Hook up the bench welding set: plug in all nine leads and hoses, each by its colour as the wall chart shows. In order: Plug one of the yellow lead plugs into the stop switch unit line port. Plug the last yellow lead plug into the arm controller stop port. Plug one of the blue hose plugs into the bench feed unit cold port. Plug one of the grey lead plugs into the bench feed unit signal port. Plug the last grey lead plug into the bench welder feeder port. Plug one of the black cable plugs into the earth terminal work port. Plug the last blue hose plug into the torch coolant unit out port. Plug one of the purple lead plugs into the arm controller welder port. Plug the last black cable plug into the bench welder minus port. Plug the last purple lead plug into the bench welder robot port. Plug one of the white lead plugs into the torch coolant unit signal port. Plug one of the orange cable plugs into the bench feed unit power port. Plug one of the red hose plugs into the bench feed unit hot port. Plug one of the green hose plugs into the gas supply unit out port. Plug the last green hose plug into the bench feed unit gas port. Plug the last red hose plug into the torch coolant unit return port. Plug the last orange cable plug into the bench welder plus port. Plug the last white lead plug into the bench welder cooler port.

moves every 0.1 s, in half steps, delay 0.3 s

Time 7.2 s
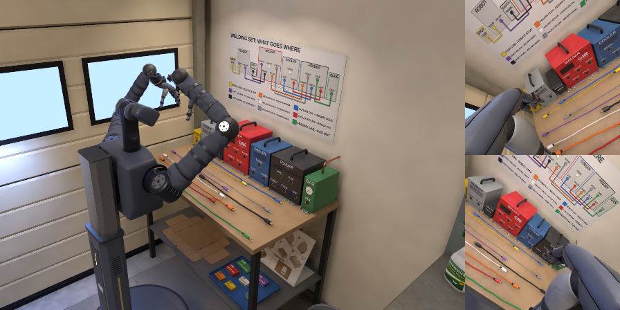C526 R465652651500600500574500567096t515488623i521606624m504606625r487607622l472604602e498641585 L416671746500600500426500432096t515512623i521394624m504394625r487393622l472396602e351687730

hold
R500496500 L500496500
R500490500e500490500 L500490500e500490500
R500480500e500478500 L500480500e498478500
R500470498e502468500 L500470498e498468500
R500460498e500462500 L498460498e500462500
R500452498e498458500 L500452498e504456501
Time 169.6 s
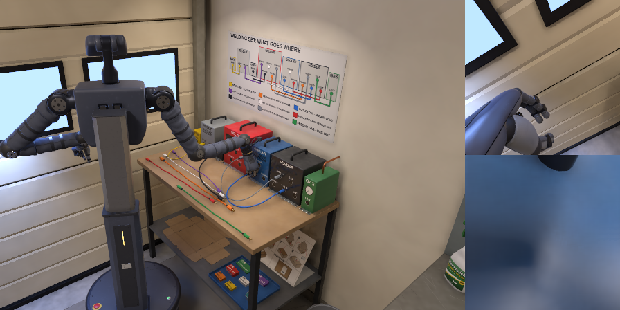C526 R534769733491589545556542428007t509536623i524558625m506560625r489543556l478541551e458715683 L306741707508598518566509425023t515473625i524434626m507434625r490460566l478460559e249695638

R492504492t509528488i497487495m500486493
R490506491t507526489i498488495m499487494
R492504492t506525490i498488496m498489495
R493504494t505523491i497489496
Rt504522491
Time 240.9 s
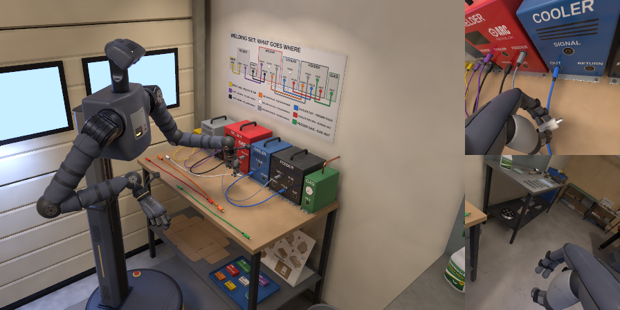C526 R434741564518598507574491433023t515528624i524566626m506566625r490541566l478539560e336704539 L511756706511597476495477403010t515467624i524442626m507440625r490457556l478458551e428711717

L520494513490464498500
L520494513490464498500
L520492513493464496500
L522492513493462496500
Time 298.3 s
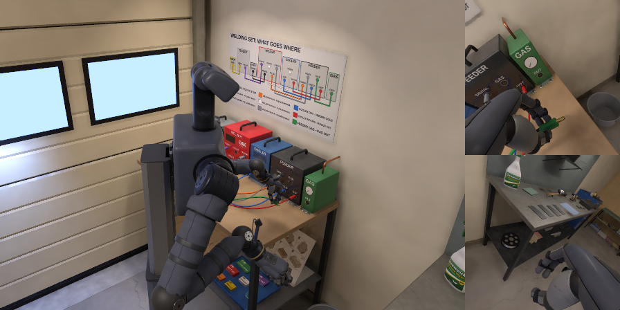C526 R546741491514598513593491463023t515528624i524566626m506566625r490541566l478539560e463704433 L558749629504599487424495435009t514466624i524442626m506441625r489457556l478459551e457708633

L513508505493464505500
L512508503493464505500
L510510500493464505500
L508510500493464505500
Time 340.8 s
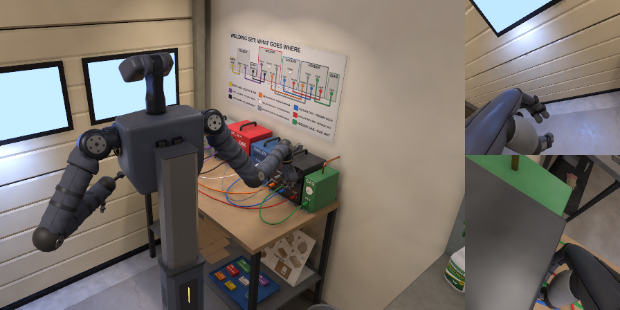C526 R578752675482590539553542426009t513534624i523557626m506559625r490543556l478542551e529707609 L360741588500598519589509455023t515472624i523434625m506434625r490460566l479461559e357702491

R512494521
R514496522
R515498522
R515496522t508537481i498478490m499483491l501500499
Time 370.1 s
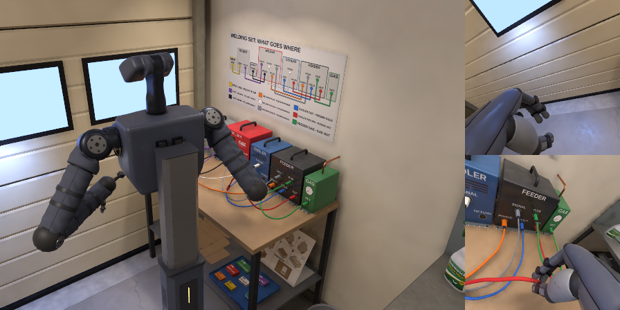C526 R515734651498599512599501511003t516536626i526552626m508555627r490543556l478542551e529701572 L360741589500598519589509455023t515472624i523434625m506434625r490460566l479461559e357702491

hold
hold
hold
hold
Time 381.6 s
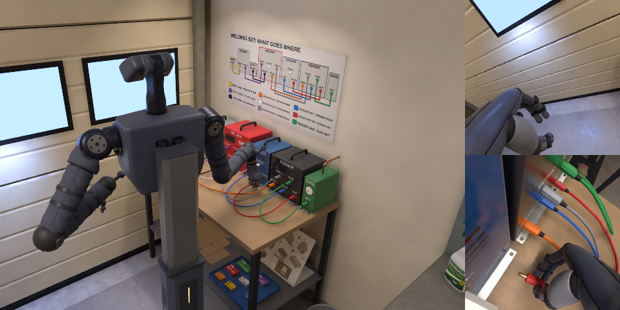C526 R535770706483590541558542431010t514533624i525557625m506559625r489543556l478542551e493717631 L360741589500598519589509455023t515472624i523434625m506434625r490460566l479461559e357702491

R537498525497516503500
R537498527497512503500
R526500520
R517498514
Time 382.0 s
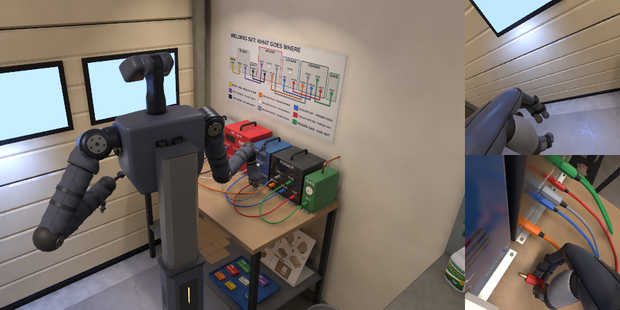C526 R538769708484590541555542428010t514533624i525557625m506559625r489543556l478542551e495714636 L360741589500598519589509455023t515472624i523434625m506434625r490460566l479461559e357702491

R508498508
R507498506
R507500506
R508500508
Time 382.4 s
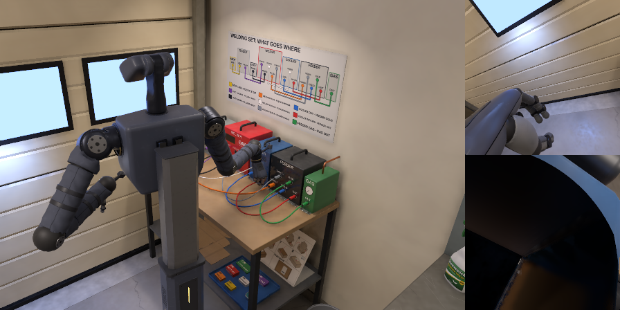C526 R544770712484590540551542425010t514533624i525557625m506559625r489543556l478542551e499711641 L360740589500598519589509455023t515472624i523434625m506434625r490460566l479461559e357702491

R508500508
R507498506t505520493
hold
hold
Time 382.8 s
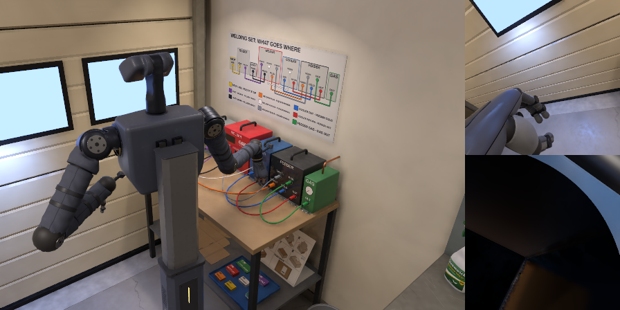C526 R545770713484590540551542425009t514533624i525557625m506559625r489543556l478542551e500710642 L360741589500598519589509455023t515472624i523434625m506434625r490460566l479461559e357702491

hold
R506498508t507529488i496485494m499487494
R508498510t508532485i496483492m499486492
R509496512502500498500t508533485i496482492m499485493
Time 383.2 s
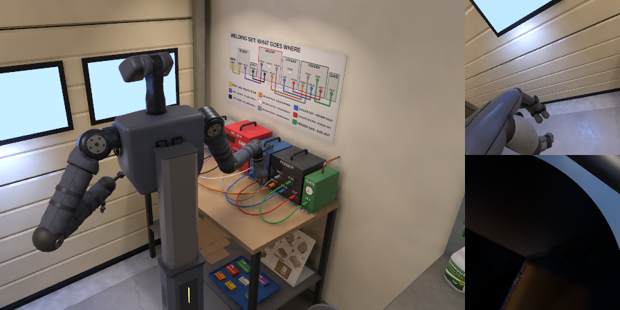C526 R545770713484590540551542425009t513533624i524557625m506559625r489543556l478542551e500709643 L360741589500598519589509455023t515472624i523434625m506434625r490460566l479461559e357702491

R509498514m499485493
R511498517
R512496517
R514496520
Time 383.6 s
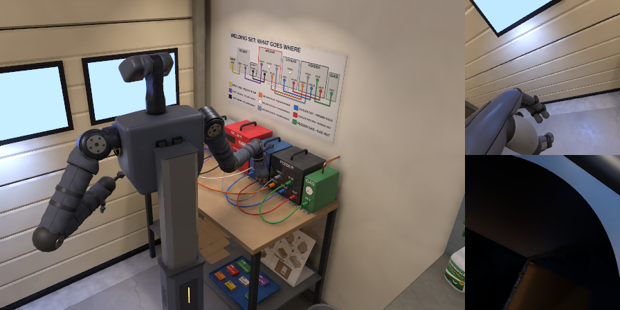C526 R546770714484590540551542425009t513534624i524557625m506558625r489543556l478542551e501708644 L360741588500598519589509455023t515472624i523434625m506434625r490460566l479461559e357702491

R514496520
Rt507533485i497483493
R512496517
hold
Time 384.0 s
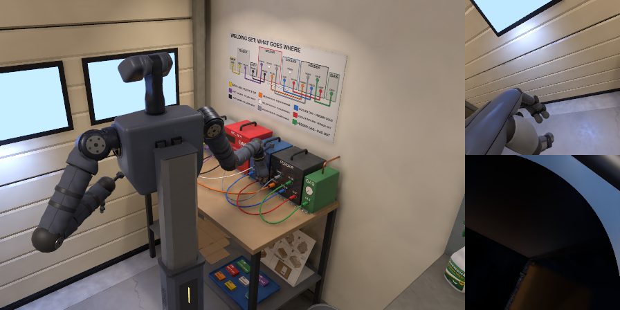C526 R546769715484591539551542425008t512534624i523557625m506558625r489543556l478542551e501707646 L360741588500598519589509455023t515472624i523434625m506434625r490460566l479461559e357702491

hold
R512496517
R514496520
R512496519
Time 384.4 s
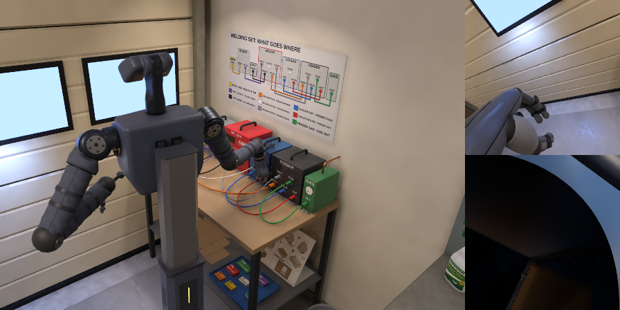C526 R546769715484591539551542425008t510535624i522558626m506559625r489543556l478542551e502707646 L360741588500598519589509455023t515472624i523434625m506434625r490460566l479461559e357702491

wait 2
R512494519
R512494521
R514494522
R516496520
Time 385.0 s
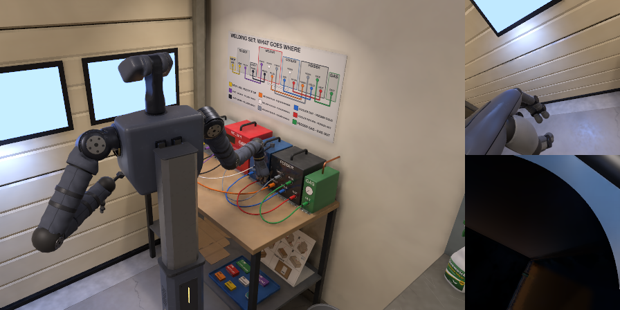C526 R547769716484591539551542425008t509536623i522558626m506559625r489543556l478542551e502706647 L360741588500598519589509455023t515472624i523434625m506434625r490460566l479461559e357702491

hold
hold
hold
R505498503t510527489i498483493m499485493
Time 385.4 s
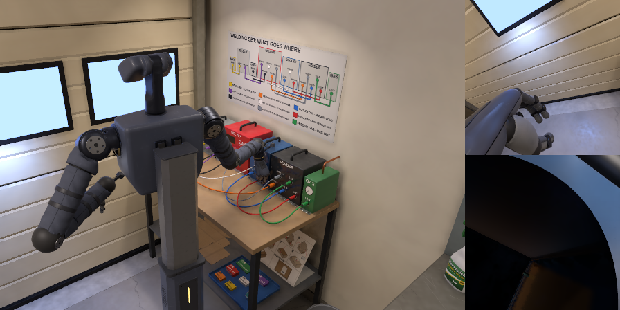C526 R547769716484591539551542425008t508536623i522559626m506560626r489543556l478542551e502705647 L360741588500598519589509455023t515472624i523434625m506434625r490460566l479461559e357702491

R496500489t510525490i499484494m499486494
R494502488t509523491i499485494m499488494
Rt508522492i498486495
Rt507521492i497488495m499489495
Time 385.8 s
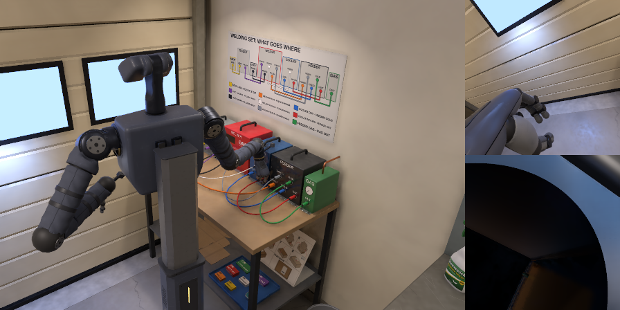C526 R547769715485590541552542425008t509536623i523558626m506560626r489543556l478542551e501708645 L360741589500598519589509455023t515472624i523434625m506434625r490460566l479461559e357702491

hold
Rt506519493i498490496m500491496
Rt502509498i499495499m500496499
Rt500499500i500501500m500501500
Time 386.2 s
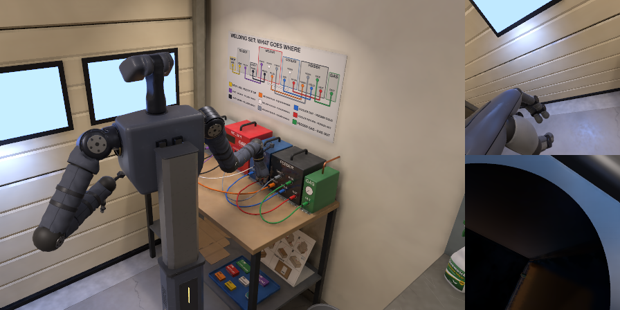C526 R546769714485590541552542426009t510535624i524558626m506559625r489543556l478542551e500708644 L360741589500598519589509455023t515472624i523434625m506434625r490460566l479461559e357702491

Rt500499500i500502500m499502500
Rt500498500i500503500m500503500
Rt500497500i500504500m500504500
Rt502494500i500507500m500505500r500499502l500499501
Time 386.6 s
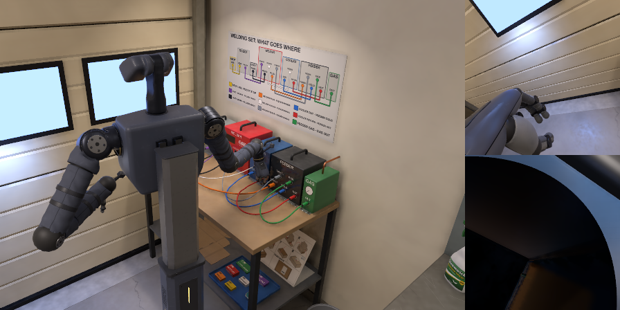C526 R546770714485590541552542426013t509533624i524559626m506561626r489543556l478542551e500709644 L360741589500598519589509455023t515472624i523434625m506434625r490460566l479461559e357702491

Rt504496500i500505499m500503499r500500504l501498505
Rt504498500r500499504l500499504
Rr501497504l500499503
Rt502500500r501497504l500500502
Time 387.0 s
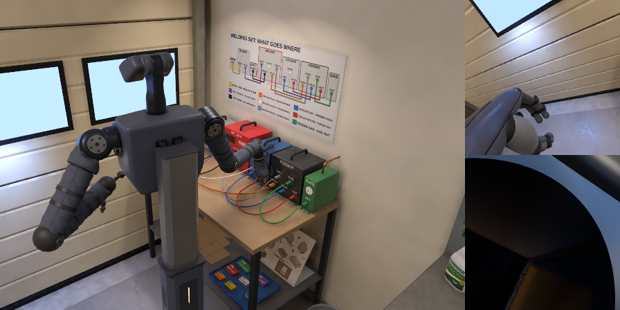C526 R546770714485590541552542426023t511528624i524566626m506566625r490542558l478540553e500709644 L360741589500598519589509455023t515472624i523434625m506434625r490460566l479461559e357702491

hold
Rr500500502l501500502
R501492496r500500502
R499482487l500500502
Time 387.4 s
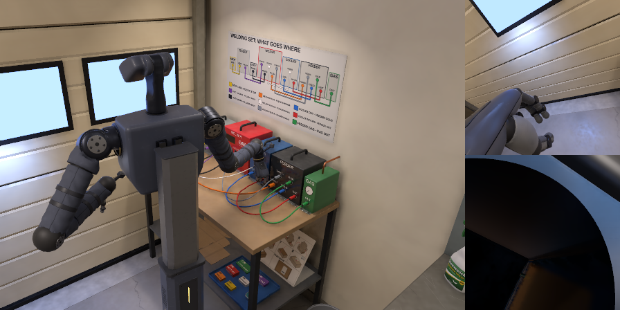C526 R546769714485590541552542426024t514528624i524566625m506566625r490539563l478540556e500709644 L360741589500598519589509455023t515472624i523434625m506434625r490460566l479461559e357702491

R491474475r500501501l500500502
R479470464r500501501
R462474452
R447480443e466534441
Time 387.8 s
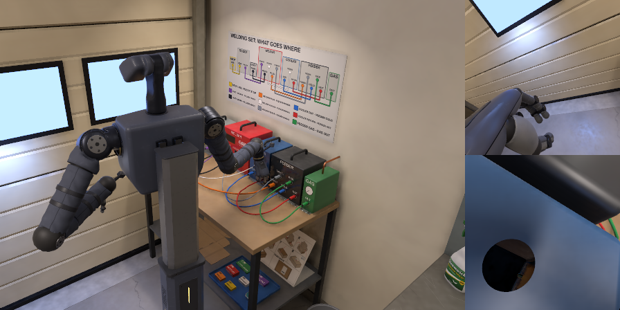C526 R546766711485590541552542426024t515528624i524566625m506566625r490540565l478540559e499711641 L360741589500598519589509455023t515472624i523434625m506434625r490460566l479461559e357702491

R458490458
R481496483
hold
hold
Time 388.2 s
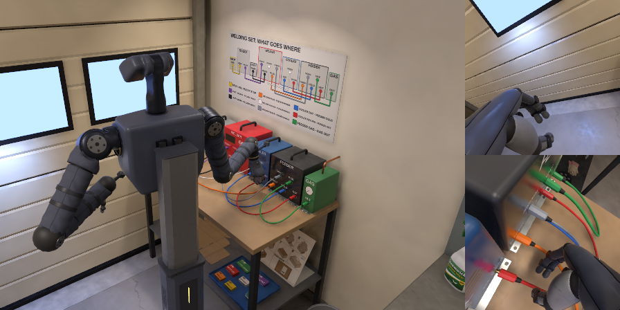C526 R536761701485590541552542426024t515528624i524566625m506566625r490540566l478540559e493717630 L360741589500598519589509455023t515472624i523434625m506434625r490460566l479461559e357702491

R528508529503494495500
R551514553509490490500
R547522554509492490500
R530530546506494491500
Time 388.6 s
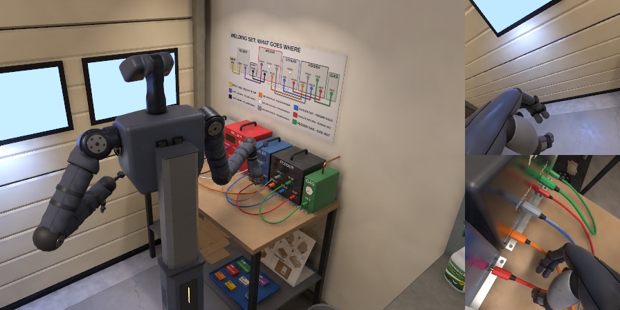C526 R538762703486590541554542427024t515528624i524566625m506566625r490540566l478540559e494716631 L360741589500598519589509455023t515472624i523434625m506434625r490460566l479461559e357702491

R515532534
R502528519
R496514507
R498504502
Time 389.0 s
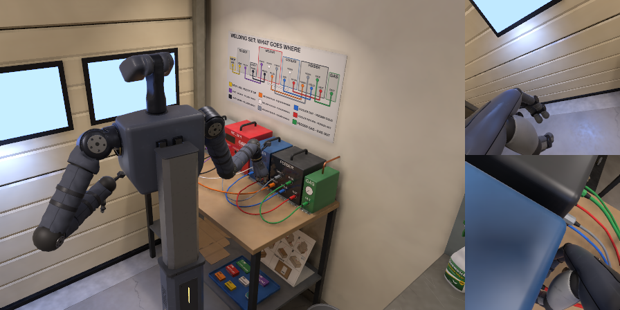C526 R546768714489589544560542431024t515528624i524566625m506566625r491540566l478540559e499712638 L360740589500598519589509455023t515472624i523434625m506434625r490460566l479461559e357702491

hold
hold
Rt500503500i500497500m500497500
Rt500504500i500496500m500496500
Ri500496500m500496500
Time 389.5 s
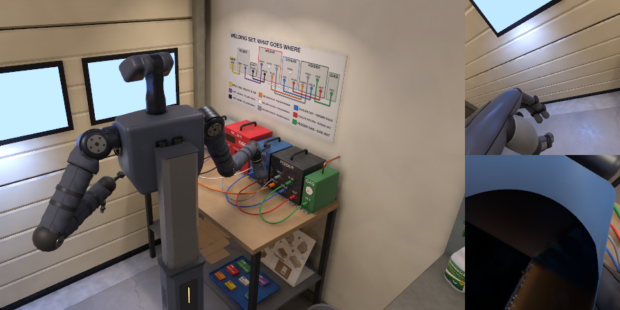C526 R546770715489589545560542432024t515528624i524566625m506566625r491540566l478540559e498712639 L360741589500598519589509455023t515472624i523434625m506434625r490460566l479461559e357702491

Rt500503500i500496500m500496500
Rt500503500i500496500m500496500
Rt500503500i500496500m500496500
Rt500499500i500499500m500498500
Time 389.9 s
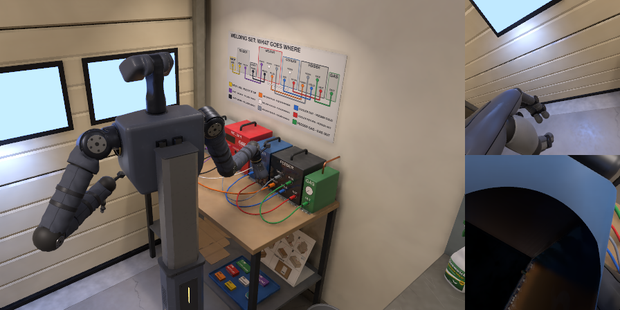C526 R546770715489589545560542432015t515532624i524562625m506562625r491540566l478540559e498712639 L360741589500598519589509455023t515472624i523434625m506434625r490460566l479461559e357702491

Rt501506498i499497499m500498499r500500499
Rt502514495i499494497m500495497r500500497l500500498
Rt502520493i498491497m500492496l501500497
Rt502518494r500500497
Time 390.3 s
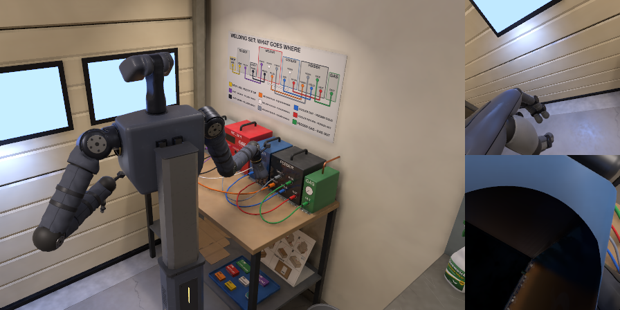C526 R546770715489589545560542431012t515532624i524560625m506559625r491540566l478540559e498712639 L360741589500598519589509455023t515472624i523434625m506434625r490460566l479461559e357702491

Rr499500497l501501498
Ri499491497l500500498
Rr500500497l500500498
Rl500500498
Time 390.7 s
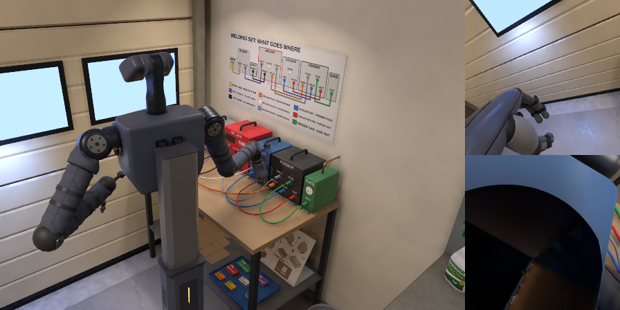C526 R546770715489589545560542432010t515534624i523559625m507559625r490540562l479540556e498712639 L360741589500598519589509455023t515472624i523434625m506434625r490460566l479461559e357702491

Rt502521492i498490496m499490495r500501497l500501498
R503498503499500504500t503529487i497486494m499486493l500501498
R505496505497500505500t503530487i497485494l500501498
R506494508497500503500t504530486i498484494m498485493r500501499l500501498
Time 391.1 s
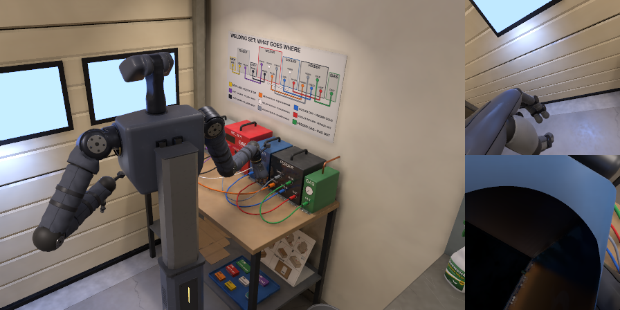C526 R546770715489589545560542431010t515534624i524559625m507559625r490540559l479540554e498712639 L360741589500598519589509455023t515472624i523434625m506434625r490460566l479461559e357702491

R508494512r500501499
R511494517
R512494519i497484493r500501499
R516494520
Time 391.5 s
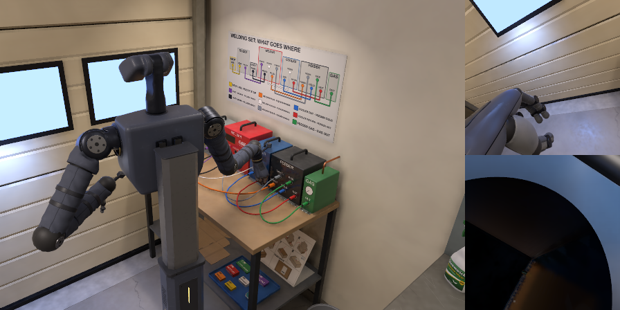C526 R546770715486589543558542430009t514535623i523559625m506559625r490542557l478542551e499710641 L360741589500598519589509455023t515472624i523434625m506434625r490460566l479461559e357702491

R518494521
R517494522
R517494522
hold
